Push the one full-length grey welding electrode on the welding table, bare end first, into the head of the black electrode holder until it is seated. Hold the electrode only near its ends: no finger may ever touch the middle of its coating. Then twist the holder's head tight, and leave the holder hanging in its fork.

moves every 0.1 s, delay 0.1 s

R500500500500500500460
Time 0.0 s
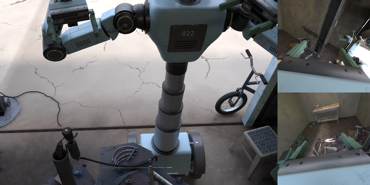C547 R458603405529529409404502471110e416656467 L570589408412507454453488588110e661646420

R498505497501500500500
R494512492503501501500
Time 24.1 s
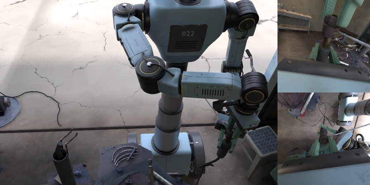C547 R584678373500600500480500598030e515634399 L581697367457510410410499543033e621709488

R500500500500519500500
R500500500500513500500
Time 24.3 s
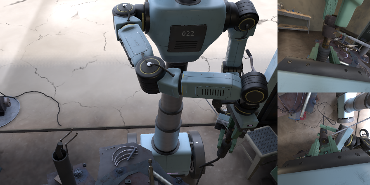C547 R584678373500600500494500600031e515634399 L581697367457511410410498543033e622709488

hold
hold
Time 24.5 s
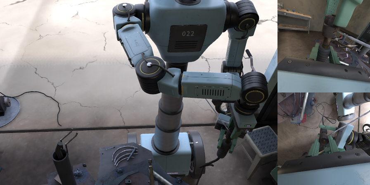C547 R584678373499600500503500600031e515635399 L581697367457511410410499543033e621709488

R500499500500501500515
hold
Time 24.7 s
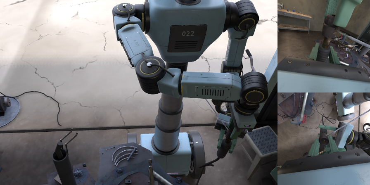C547 R584678373499600500504500600030e515635399 L581697367457511410410499543033e621709488

hold
hold
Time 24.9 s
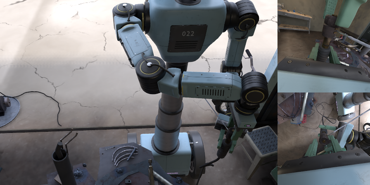C547 R584678373499600500505500600045e515634399 L582697367458510410409499542033e620709489

R500500500500499500513
R500500500500491500500
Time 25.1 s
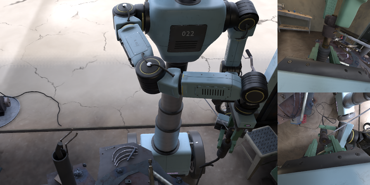C547 R584678373499600500505500600045e515634399 L581697367458510410409499542033e620709489

R500500500500482500500
R500501500499474499500
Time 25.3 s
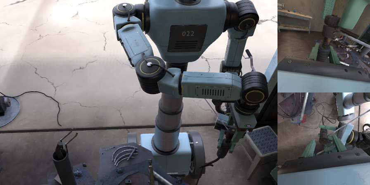C547 R584678373500600500500500600058e515634399 L582697367458510410409499542033e620709489

R500501500498467497500
R500501500497460496500
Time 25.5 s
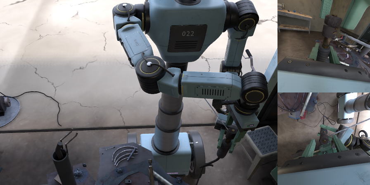C547 R584678373500600499481501598058e515634399 L582697367458510410409499542033e620709489

R500501500495455494500
R501501500492452492500
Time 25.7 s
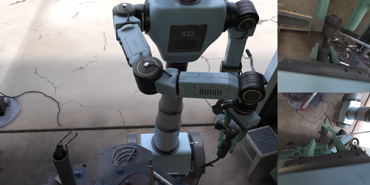C547 R584678373504600498454504589058e512634398 L582697367458510410409499542033e620709489

R501502500489450491500
R501502500486450491500
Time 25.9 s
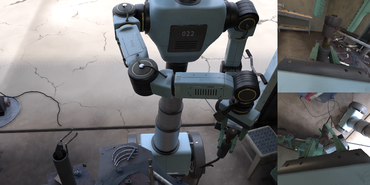C547 R584678373511599495427512567058e508635397 L582697367458510410409499542033e620709489

R502502500482450490500
R502502500479451489500
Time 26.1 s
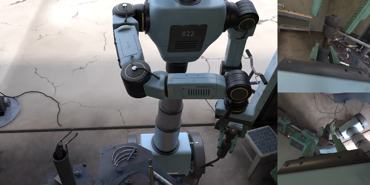C547 R585679373520597491409522534058e502637396 L582697367458510410409499542033e620709489

R501502501476453490500
R501502500473456490500
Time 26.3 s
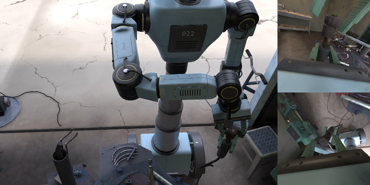C547 R585679372532593485405532496058e495639396 L582697367458510410409499542033e620709489

R502502500472460491500
R502502500473466492500
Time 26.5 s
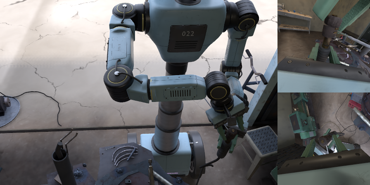C547 R585680372545587480415534459058e488642396 L582697367458510410409499542033e620709489

R501502501473470493492
R501501500475476495500
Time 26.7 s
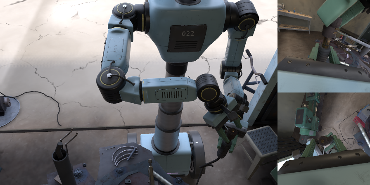C547 R586680372555580476431527432058e482644397 L581697367458510410409499542033e620709489

R501501500479481496500
R501500500484486496500
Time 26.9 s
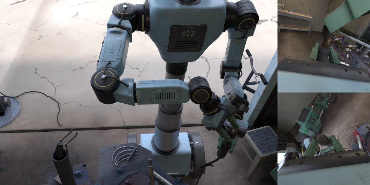C547 R586681372563572472447515417050e477646398 L581697367458510410409499542033e620709489

R500500501488490497460
R500501500493495498460
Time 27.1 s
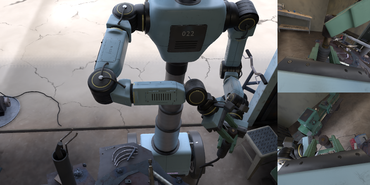C547 R586681372568567471457505410050e475647399 L582697367458510410409499542033e620709489

R500500500498499499463
hold
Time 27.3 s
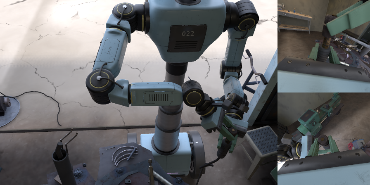C547 R586681372570564470461500408031e473648400 L582697367458510410409499542033e620709489

L500499500500500500518
hold
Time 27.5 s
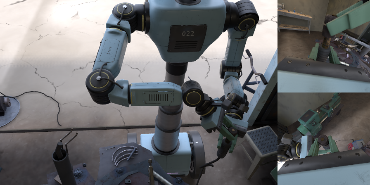C547 R586681372570564469460500408031e473648400 L582697367458510410409499542033e620709489

hold
hold
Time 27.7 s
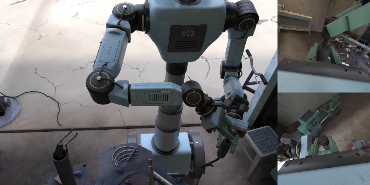C547 R586681372570564470460500408031e473648400 L582697367458510410409499542047e620709489

L501501501501500500525
R497497497 L503501508
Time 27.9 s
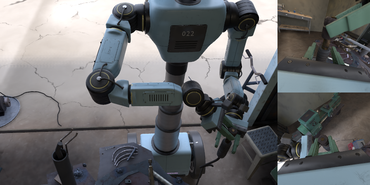C547 R586681372570564470460500408031e473648400 L582697367458510410409499542051e620709489

R492495493 L507501517500500500500
R482491490500503500500 L512502527
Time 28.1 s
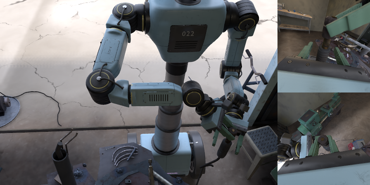C547 R586681372570564470460500408031e473648400 L582697368458511410409499542076e620709490

R471488489500506500500 L516502535
R455484492500511500500e464490510 L517503539
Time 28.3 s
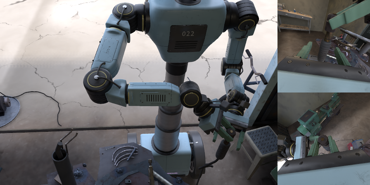C547 R582679369570564468459500409031e470647400 L585697374459511410409499542076e623707496

R441482495500515500500e455490516 L516503538
R433481497501518500500e450491522 L513502531
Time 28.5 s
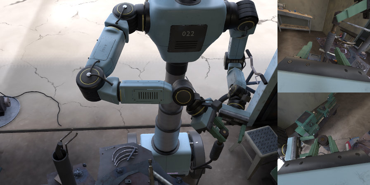C547 R574676367567564463452500412031e463645402 L589698382459511410409499542076e629704504

R431482498501519500500e451490526 L509501522
R431481497500519500500e452488530 L505500511
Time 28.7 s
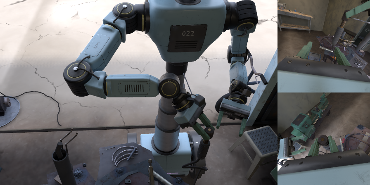C547 R559672367562564455441500419031e452644407 L592699389459511410409499542076e634700512

R430481497500520500500e453487534
R430482498500520500500e457487537
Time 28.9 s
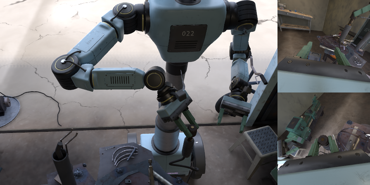C547 R544668367555564447430500428031e442641413 L593699392459511410409499541076e636698514

R430484500500519500500e460487541
R431490502501517500500e462489546
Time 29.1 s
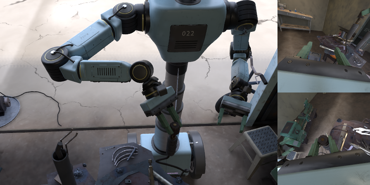C547 R529664366547564439421500439031e433638421 L593699392459511410409499542076e636698514

R431496505501515500500e463489553
R431501508500514500500e467488558
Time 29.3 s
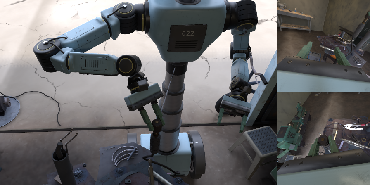C547 R515662367539564434414500450031e425636430 L593699392459511410409499542076e636697514

R431504509500513500500
R432505510500513500500
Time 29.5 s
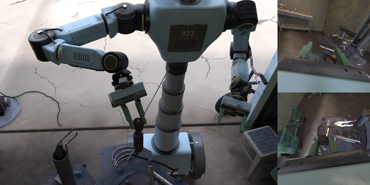C547 R500662369532564430409500459031e417633443 L593699392459511410409499542076e636698514

R432506510500512501500
R434506510500512501500
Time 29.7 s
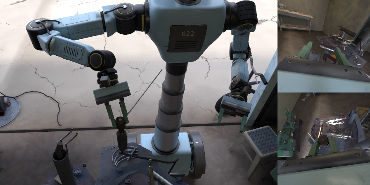C547 R485663371525564428405501468030e413631457 L593699392459511410409499541076e636698514

R437505509500512500500
R450504508500509501500
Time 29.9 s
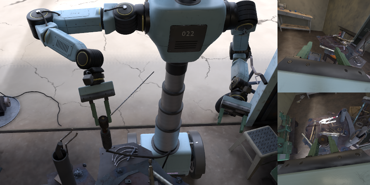C547 R471665373519564426403500476030e410628469 L593699392459511410409499541076e636698514

R465502505500506501500
R483501502500504501500
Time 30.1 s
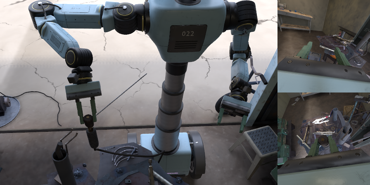C547 R459666375513564424401500483030e410625478 L593699392459511410409499541076e636698514

hold
hold
